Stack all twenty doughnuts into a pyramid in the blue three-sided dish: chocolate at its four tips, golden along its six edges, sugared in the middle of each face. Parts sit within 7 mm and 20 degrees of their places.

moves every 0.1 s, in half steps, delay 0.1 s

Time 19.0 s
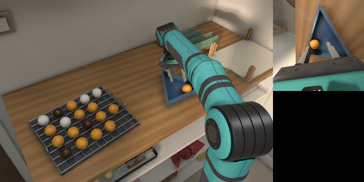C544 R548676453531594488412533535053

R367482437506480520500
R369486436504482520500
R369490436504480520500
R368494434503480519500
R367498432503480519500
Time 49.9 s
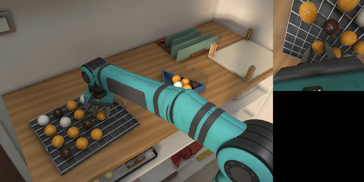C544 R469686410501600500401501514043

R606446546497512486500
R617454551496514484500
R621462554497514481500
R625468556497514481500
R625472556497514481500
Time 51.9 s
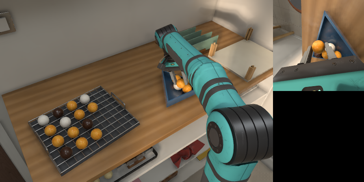C544 R555677449537591480420542543043

hold
hold
hold
R499502498
R498520496
R498538496500498500500
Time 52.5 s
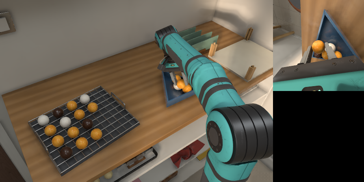C544 R556678449537591480420542543043

R498552496
R498554496
R499544498500500500500
R501532497
R501518497
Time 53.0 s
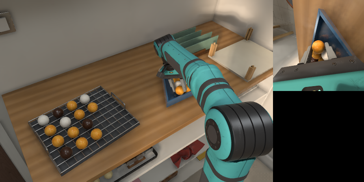C544 R555689449538590480420543543043

hold
R498502496
R499498498500500500505
R499498498
hold
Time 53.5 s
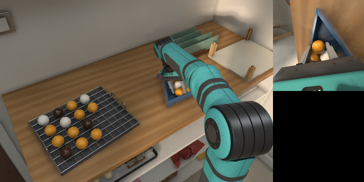C544 R555690449538590480420543543048

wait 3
R496494497
R486478499501502502500
R469460496502506504500
R439444487505512504500
R412438474506518506500
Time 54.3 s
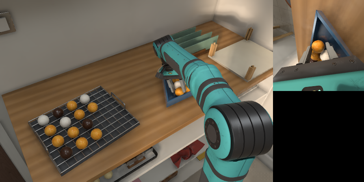C544 R552687449536591480421542544048

R390442459507526510500
R380450448507530512505
R376462441509532513500
R374470438509534513500
R375476435511534512500
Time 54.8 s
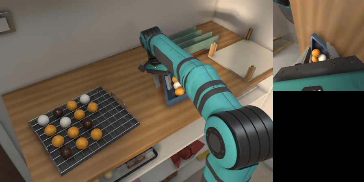C544 R529676440526594479428534561053

R374480433509536513500
R375484430511536512500
R375488430511536512500
R374492429513536511500
R374496429513536511500
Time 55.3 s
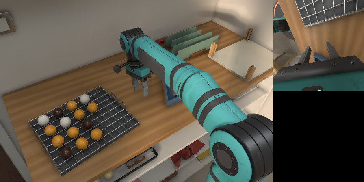C544 R503673426514597482444522579053

R376498428515536510500
R378500427514536509500
R378504427514536509500
R376508428514536509500
R378512427515536508500
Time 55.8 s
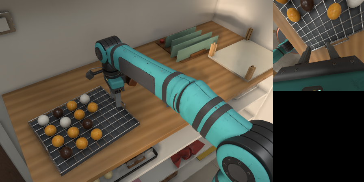C544 R477673412505599490465511593053

R384516430514536506500
R402520439512530505500
R423524453509524504500
R452522469506516503500
R475518482
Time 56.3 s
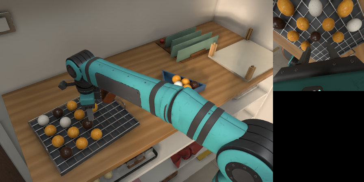C544 R456677399501600499486501599053

hold
R499504498
hold
hold
hold
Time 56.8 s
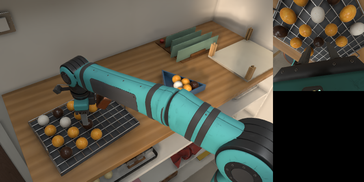C544 R454679398500600500488500599053

R502502499
R502520499
R503538501
R503550501501500502500
R503546501
R504534498
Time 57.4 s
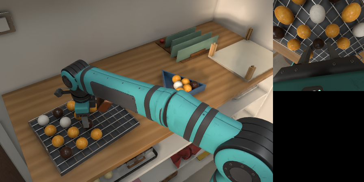C544 R454685398500600500488500599053

R504520498
R502508499
R502502499500500500489
hold
hold
